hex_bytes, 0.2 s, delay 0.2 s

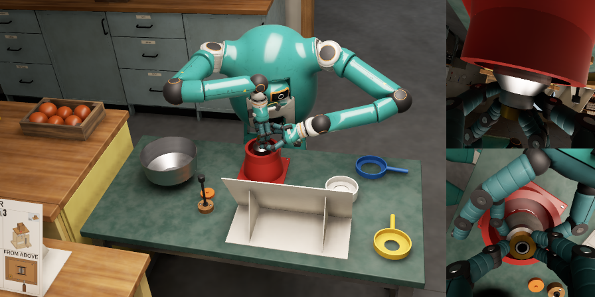R 38 1184 1621, 0 100 0, 32 0 -95, 25, tips 0 -21 145, 12 21 146, -12 21 146. L 43 1207 1615, -94 34 11, -5 17 -98, 62, tips 0 24 145, 12 -30 147, -12 -79 144. Base. Camera 2101, -6 60 80, 100 9 0

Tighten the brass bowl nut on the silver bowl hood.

80A7FC8017FF7F9D3AEC8800800800800800800800800800800800800800800800A13800800800800800800800800800800800800
